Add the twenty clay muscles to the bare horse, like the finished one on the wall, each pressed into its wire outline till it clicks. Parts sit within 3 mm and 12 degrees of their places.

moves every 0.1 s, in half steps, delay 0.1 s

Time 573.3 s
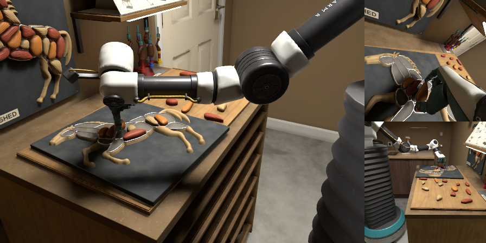C529 R451596434500600500479500598037t515512625i515583626m507544564r490542558l479542552e537552400

hold
R501504503500502500500
R502514505
R502524505
R504526501
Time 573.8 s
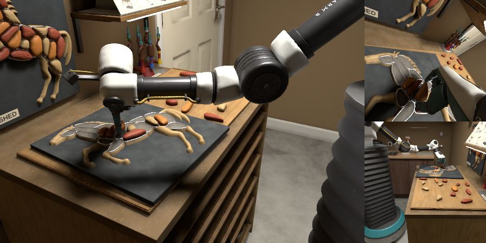C529 R451598435501600500480500598037t515512625i515583626m507544564r490542558l479542552e536552400

R503520499
R503512497501500503500
hold
hold
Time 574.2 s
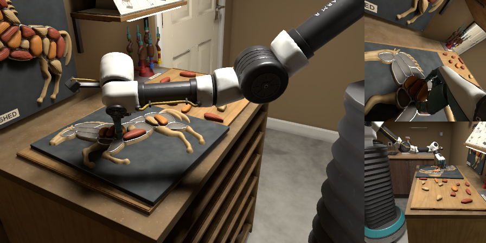C529 R451602435500600500480500598037t515512625i515583625m507544564r490542558l479542552e537552400

hold
Rt500505500i500495500r500501499
Rt500502500i500498500r500500499
Rt500499500i500501500r500499500
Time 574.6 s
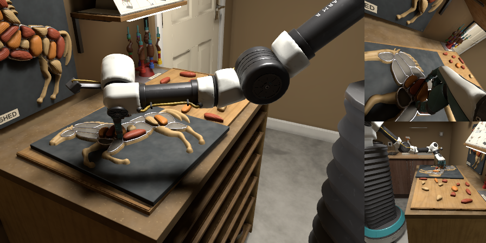C529 R451603435500600500480500598037t515512625i515583625m507544564r490542558l479542552e537552400

Rt500497500i500503500r500500501
Rt500497500
R503498499
Rt500498500i501503500
Ri501504500
R503496499
R503484499
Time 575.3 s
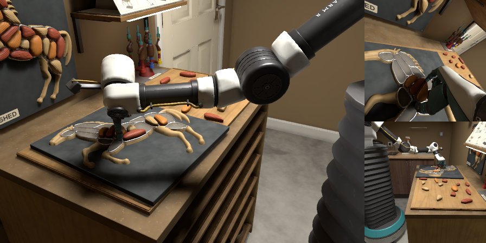C529 R451603435500600500480499598041t516508625i515584625m507544564r490542558l479542552e537552400

R502470501i500505500
R500464500
R503468499i500499500m500499504r500500502l500499502
Rm500500506r499500503l501497503
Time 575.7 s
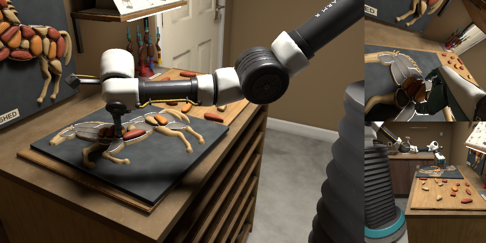C529 R451599435500600500480500598044t515508625i515589626m507544564r490542558l479542552e537552400

Rm500500506r499500504l501498503
Ri500499500m500500506l500499502
R501496498r500500502l500500502
Rr500500502
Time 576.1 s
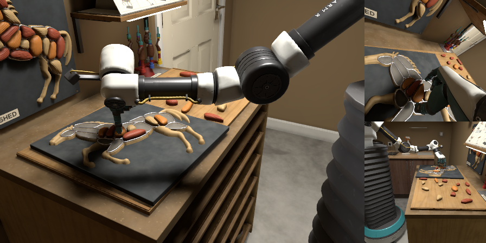C529 R451597435500600500480500598043t515508625i515587625m507543571r490542562l479539556e537552401

R500494504l500500502
R501496513m499500501r500500502l500500502
R500496523
R501496526r500499501l501500501
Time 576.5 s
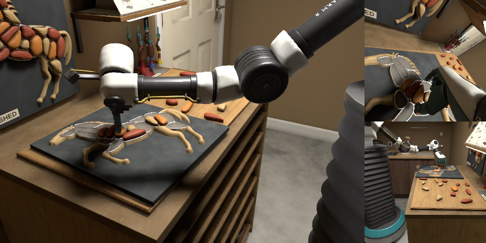C529 R451597436500600500480500598042t515508625i515587625m506543574r490542564l478539558e537552401

R500498522
R501504513500500500500r500499501
R501516503
R503528499
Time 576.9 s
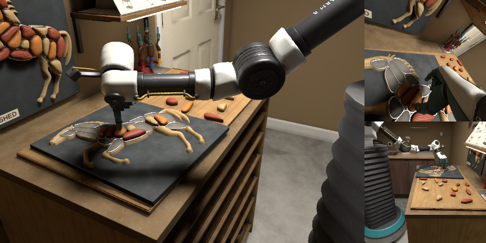C529 R450598441500600500480500598042t515508625i515587625m506543574r490541566l479539559e536551403

R502518501
R503494508
R502482522
R498486538
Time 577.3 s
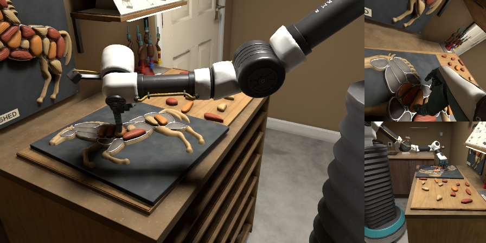C529 R450599441500600499480501598045t515505624i515587625m506543574r490540566l479539559e535550404

R496502537
R500522522
R504516500
R509496488
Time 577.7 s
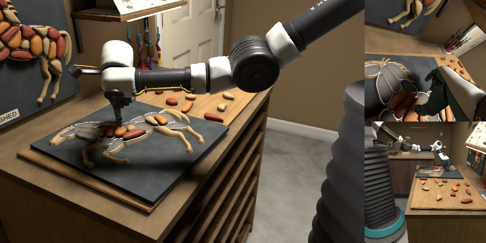C529 R449599448499600500480500598047t514503624i515587625m506543574r490540566l479539559e534548407

R507488481t501506500
R505490481t500504500
R505504482t500501500
R505526487t500499500
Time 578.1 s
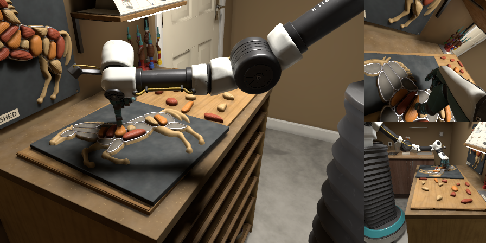C529 R450598445500600499480500598042t516508624i515587625m506543574r490540566l479539559e535549406

R505530493
R506532496t500498500
hold
Rt501497501
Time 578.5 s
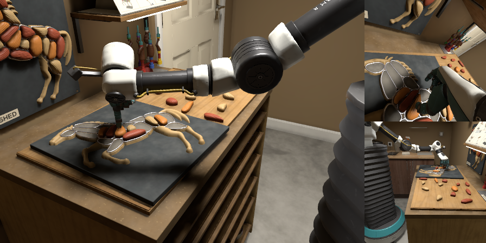C529 R449599444499600499480501598041t515509624i515587625m506543574r490540566l479539559e534548405

R506522496t501497501
R507508494t501497501
R507496492
R507486492
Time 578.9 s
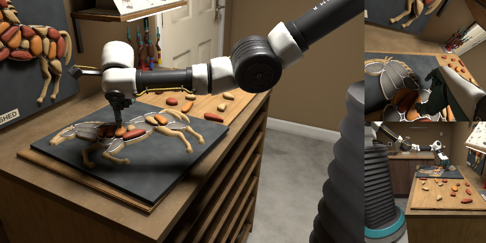C529 R449599445499600498480502598042t515508624i515587625m506543574r490540566l479539559e534548406

R505482487t500496500
R505482481502502501500t500499500
R506488472502504501500t500501500
R509494467
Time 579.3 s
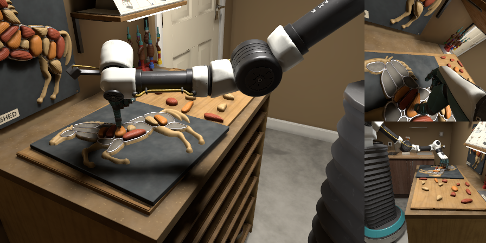C529 R450597443500600500480500598045t516505625i515587625m506543574r490540566l479539559e535550405

R507498464500504500500
R506502468
R504510478
R503520486500502500500
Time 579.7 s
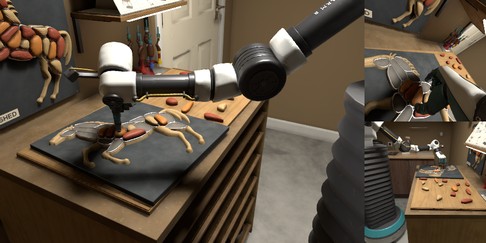C529 R451597437500600500483500599044t516506625i515587625m506543574r490540566l479539559e536551401

R503524493
R503520497
R503510499
hold
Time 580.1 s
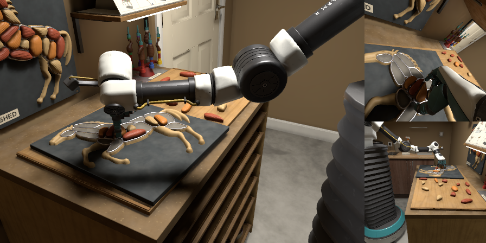C529 R451602435500600500484500599043t516507625i515587625m506543574r490540566l479539559e536551400

R503498499
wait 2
Rt500503500i500495500
hold
Rt500503500
Rt499503500i500495500
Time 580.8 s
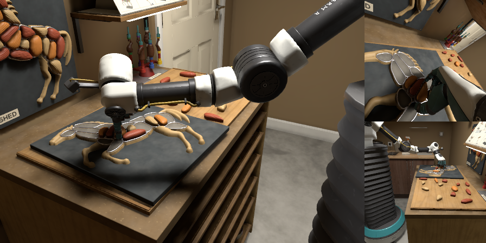C529 R451603435500600500484500599040t516509625i515584625m506543574r490540566l479539559e536551400

Rt499503500
Rt500503500i499500500
Ri500496500r500500499
Rt501506500i501492500m501500497r500500497l500500498
R503496499t500505500
R503492499t500506499i501491499m500500497r500500497l501500497
R503486499m500500497r500500497
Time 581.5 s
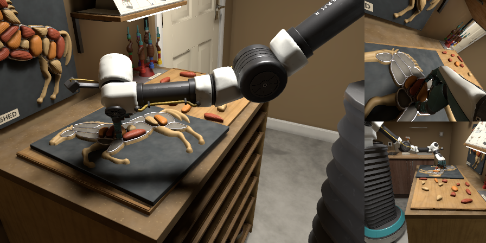C529 R451603435500600500484500599037t515511625i515582626m507543572r490540563l479539557e536551400

R501482498m500500497l501501498
R501470496m500500497r500500497l500500498
R503456497t501508500i500493500m500500497l500500498
R503456499t500504500i500498500m500500497r500501498l500501498
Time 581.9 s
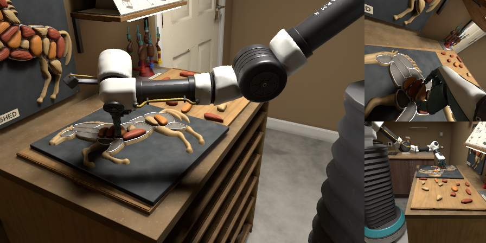C529 R451599435500600500484500599028t515516624i516575625m506543568r490540560l479540554e536551400

R504470501t499497501i499505501m500500506r500500506l500500505
Rm500500506
Rt500496500m500500506
Rm500501503
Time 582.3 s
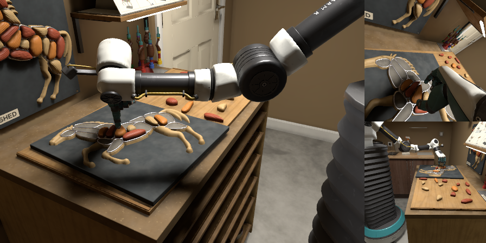C529 R451595436500600500484500599030t515515625i515578626m506543572r490540565l479539558e536551401

hold
Rm500500501 B501497494
B503489480
B504478462
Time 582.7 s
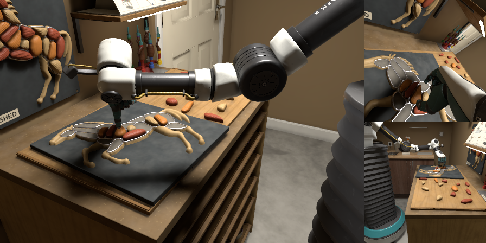C529 R452595437500600500485500599031t515515624i515579626m506544574r490540566l479539559e536551401

B506469446
B507462435
B507460431
B507460432
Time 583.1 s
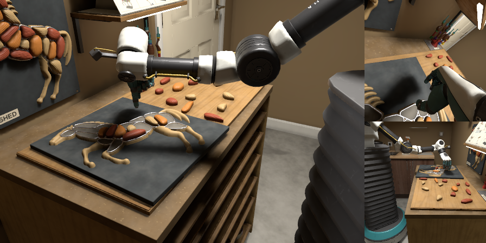C529 R463595473500600500500500600031t515515624i515579626m506543574r490540566l479539559e539550421

B506465439
B505472451
B503482466
B502493485
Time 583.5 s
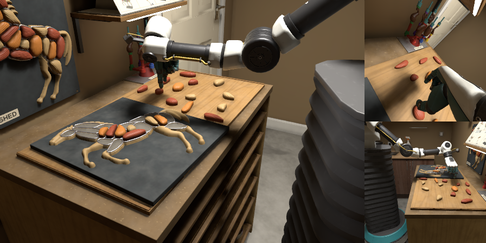C529 R480595509500600499517501599031t515515624i515579626m506543574r490540566l479539559e548551446

hold
hold
hold
hold
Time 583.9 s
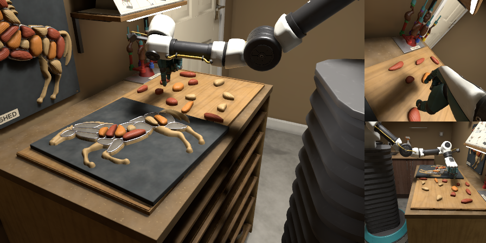C529 R481594509500600500518500598031t515515624i515579626m506543574r490540566l479539559e550551449

hold
hold
hold
hold
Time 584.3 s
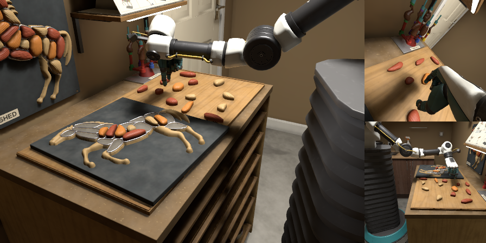C529 R482595511500600499518501598031t515515624i515579626m506543574r490540566l479539559e550551449

hold
hold
R503496499
R509496505
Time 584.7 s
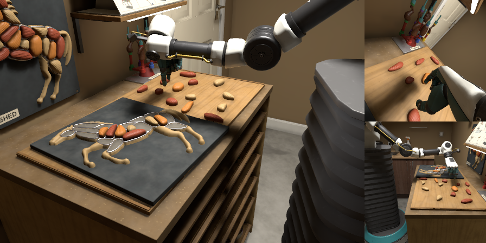C529 R482595510500600500518500598031t515515624i515579626m506543574r490540566l479539559e550551449

R517494517
R532494538502498501500
R550492560502496501500
R566498579500496500500
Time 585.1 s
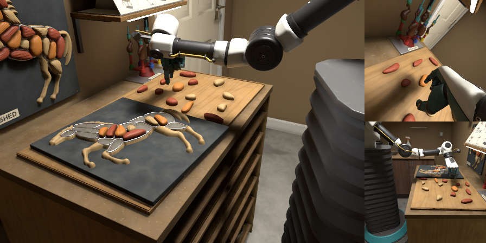C529 R485595515500600500517500598031t515515624i515579626m506543574r490540566l479539559e552552451

R574502591500496500500
R572510590500496500500
R567516582500496500500
R557518569500496500500
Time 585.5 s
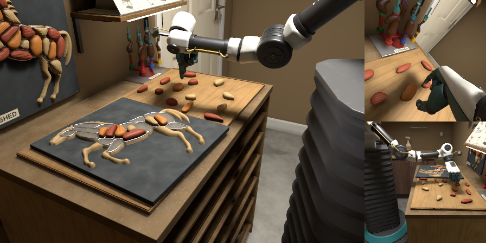C529 R498596532500600500514500599031t515515624i515579626m506543574r490540566l479539559e562553463

R547520555
R534516539502498501500
R522516521
R510510508
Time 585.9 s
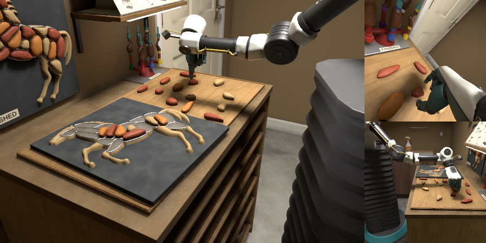C529 R506601543500600500513500599031t515515624i515579626m506543574r490540566l479539559e569553469

hold
hold
hold
R501504498
R501514498500498500500
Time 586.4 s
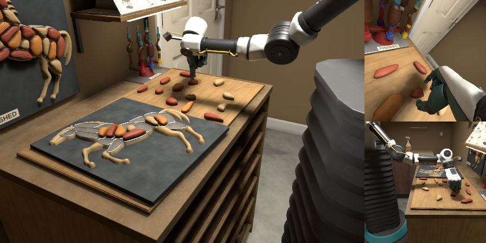C529 R507602544500600500513500599031t515515624i515579626m506543574r490540566l479539559e569553470

R501524498
R501524498
R501520498
R501512496
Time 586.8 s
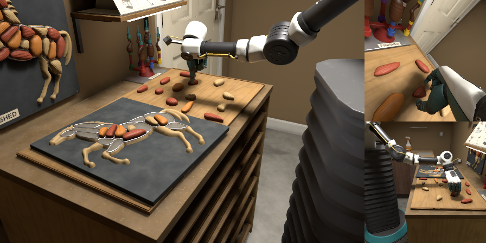C529 R507606544500600500512500599031t515515624i515579626m506543574r490540566l479539559e568553469

R501504496
hold
hold
hold
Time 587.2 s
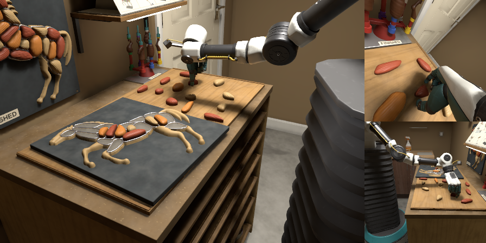C529 R507609544500600500512500599031t515515624i515579626m506543574r490540566l479539559e568553468

Rt500511501i500489500
Rt500505500i501495499m500500499
Ri500496500m499500500
Rt500501500i500498500m500501500
Rt500505499i500494499
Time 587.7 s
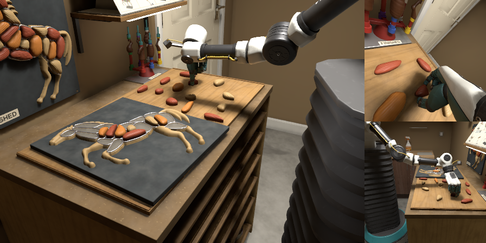C529 R507609544500600500512500599023t515520624i515573625m506543574r490540566l479539559e568553468

Rt500509499i501490498m500500497r500500497l500500498
Rt500501500i500498500m500499500r500500501l500500501
Rt500505499i500495499m500499500r500500499l501500500
Rt501510498i501490498m500500498r500501498l500500498
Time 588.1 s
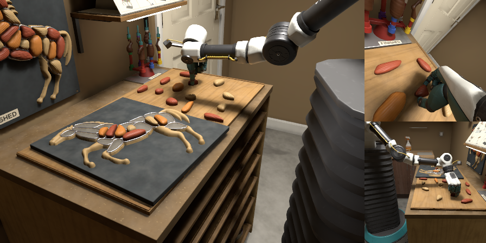C529 R507609544500600500512500599020t515522624i515571625m506543573r490540565l479539559e568553468

Rt501512498i501488498m500500497r500500497l501500497
R501490498m500500497r500500497
R501478498m500500497r500500497l501501498
R501466498m500500497l500500498
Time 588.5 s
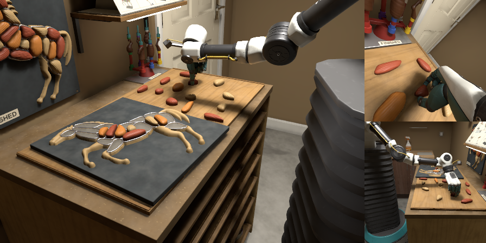C529 R507608544500600500512500599019t515523624i515570626m506543570r490540562l479539556e568553468

R503458497i502488497m500500497r500500497l500500498
R503460497m500500497l500500498
R503466499m500500497r500501497l500501498
R503478499
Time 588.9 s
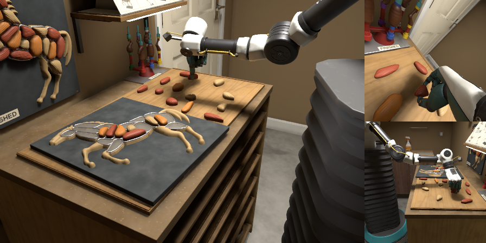C529 R507601544500600500512500599019t515522624i515569625m506543566r490540559l479540553e569553470

Ri501489497m500501498l500501498
R501494496r499501498
hold
hold
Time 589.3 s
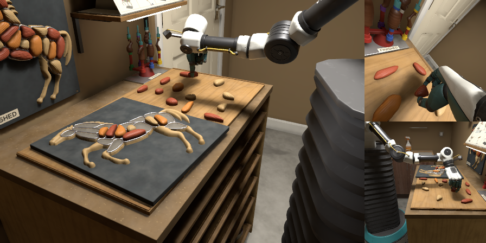C529 R507600544500600500512500599019t515522624i515569625m506544564r490542556l478541551e570553470

R503496493500494500500
R505496487500486500500
R507494481500476500500
R507492477500468500500
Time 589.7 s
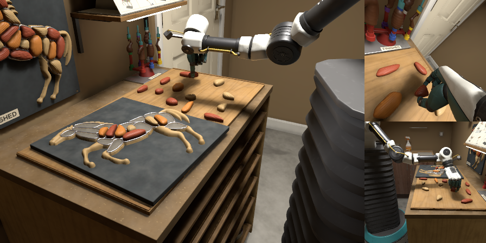C529 R507600542500600500506500600019t515522624i515569625m506544564r490542556l478541551e571554470

R507492471500458500500
R509492465500448500500
R511494459500440500500
R513494456500434500500
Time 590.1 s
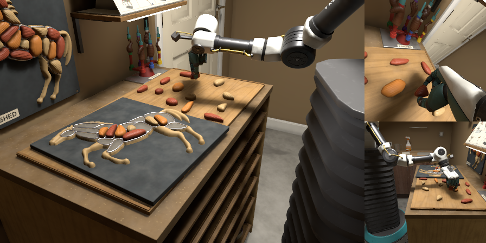C529 R508599537500600500478500597019t515522624i515569625m506544564r490542556l478541551e582557472

R512496453499432502500
R511498455499434502500
R511500459499440502500
R509500465500448500500
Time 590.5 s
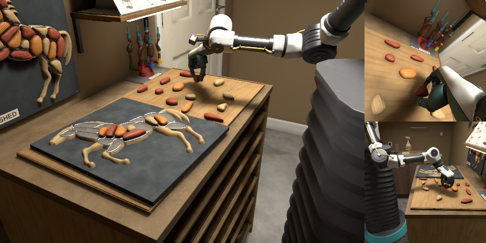C529 R511599529500600500439500579019t515522624i515569625m506544564r490542556l478541551e599556478

R506502472500458500500
R504504478498468499500
R502504484498478499500
R502504490500488500500
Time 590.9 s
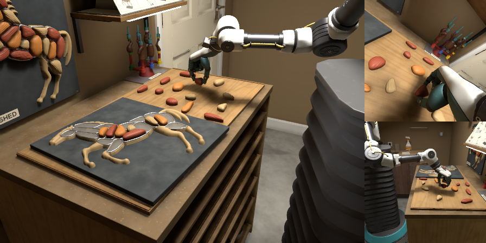C529 R512601524500600500420500560019t515522624i515569625m506544564r490542556l478541551e607552482

R500504494500494500500
R501504496
hold
hold
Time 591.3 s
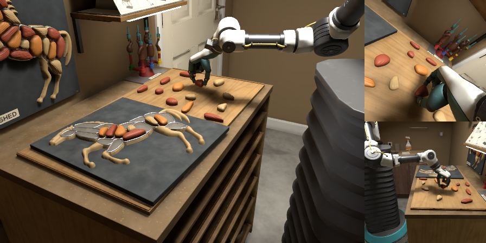C529 R512602523500600500418500557019t515522624i515569625m506544564r490542556l478541551e608552482

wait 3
R498496499t500512497m500501499r500501500l500501500
hold
R498498499
hold
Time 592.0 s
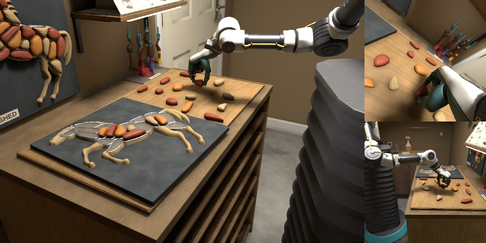C529 R512602524500600500418500557020t515523624i515569625m506545563r490543556l478542551e608552482

hold
hold
R500506496
R500516496500498500500
R500526496
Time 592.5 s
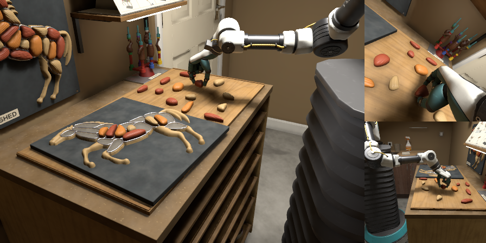C529 R512603523500600500418500557020t515523624i515569625m506545563r490543556l478542551e608552482

R499526497
R501520498
R501512498
R501504498
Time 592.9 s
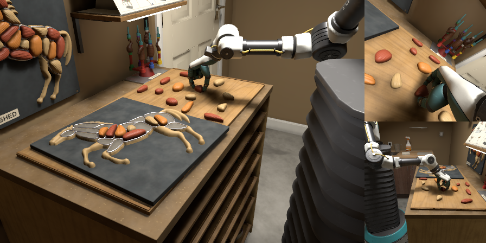C529 R512608523500600500417500556020t515523624i515569625m506545563r490543556l478542551e606555479

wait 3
Rt500506499i501495499
Rt501500500i500499500
Rt500498500i500502500
Rt500496500i500504500
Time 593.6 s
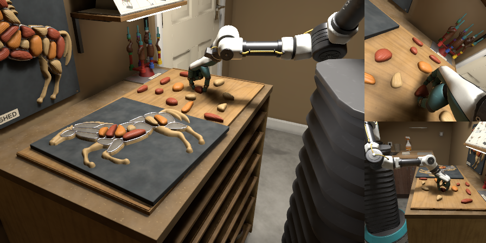C529 R512609523500600500417500556021t515522624i515570625m506545563r490543556l478542551e606555479

Rt500496500i500504500
Ri500504500m500500501r500500501l500500501
Rt500498500m500499505r500499502l501498503
Rm500498507r500498506l501497504
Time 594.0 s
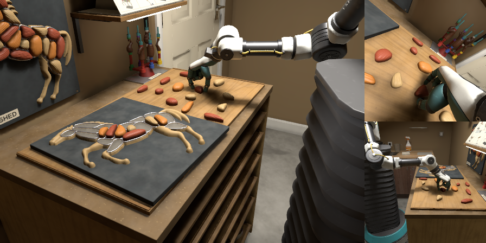C529 R512608523500600500417500556027t515518624i515575625m506545563r490543556l478542551e606555479

R501492498i500501500m500498508r500499504l500499504
R501480498m500500506l500500502
R501466498m500500504r500500502l500500502
R501458498
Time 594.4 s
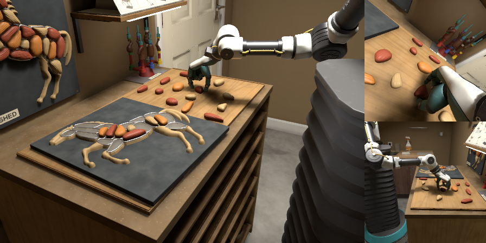C529 R512607523500600500417500556028t515517624i515576625m506543572r490541561l478540556e607555479

R499462497m500500501r500500502
R501470498r500500502l501500502
R499480497r500500502
Rr500500502
